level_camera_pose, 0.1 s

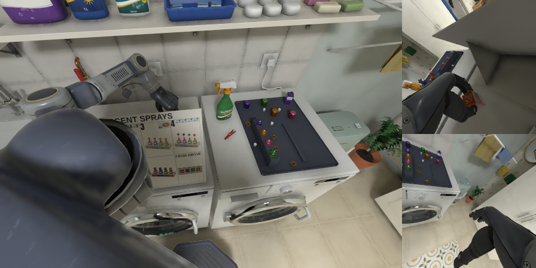R 462 419 -48, 0 100 0, 63 0 78, 96, tips 15 -12 123, 21 106 124, 4 106 125, -13 107 122, -28 104 102. L -136 547 510, 0 100 0, -90 0 43, 26, tips 15 -25 124, 23 -67 125, 6 -67 125, -10 -43 56, -22 -41 51. Base. Head 39 52. Camera 674, 0 79 62, 100 0 0
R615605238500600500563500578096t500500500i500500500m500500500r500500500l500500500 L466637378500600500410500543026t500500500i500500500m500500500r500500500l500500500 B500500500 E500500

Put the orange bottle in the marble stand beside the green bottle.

L453638379500600500406500533012t502476493i499512497m499511495r500501500
